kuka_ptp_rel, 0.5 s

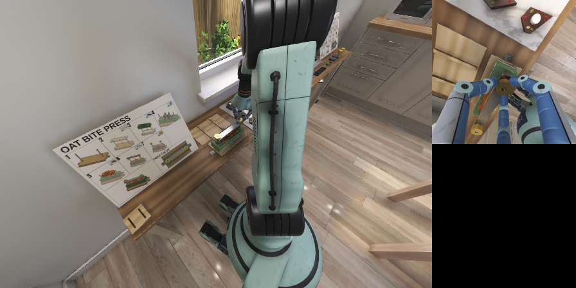R joints 55 14 112 13 48 131, 244 -352 113, 0 0 -100, -97 23 0, 23, tips 0 -19 146, 17 9 146, -17 9 146. Torso joints 147. Base. Camera 27 151 628, 35 -48 -81, -81 -59 0

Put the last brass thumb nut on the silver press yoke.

PTP_REL {A1 0.06, A2 0.01, A3 0.04, A4 -0.01, A5 -0.08, A6 33.77}
GRIP(8.0)
